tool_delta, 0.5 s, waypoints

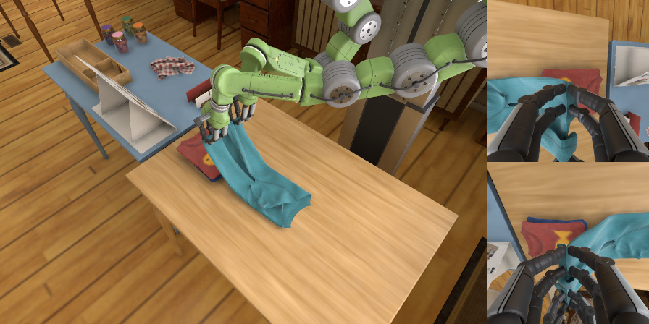R -48 774 825, -26 96 -7, 68 13 -72, 0, tips 18 -9 147, 18 7 147, -18 7 147, -18 -9 147. L -143 773 743, -31 95 7, -65 -27 71, 0, tips 18 6 147, 18 -10 147, -18 -9 147, -18 8 147. Base. Camera 972, -3 78 63, 100 4 0

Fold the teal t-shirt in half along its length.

R500507498500500500499t500530482i500459470m500461471r500541471 L500493497500499500500t500470480i500541472m500540473r500462473 B500500500
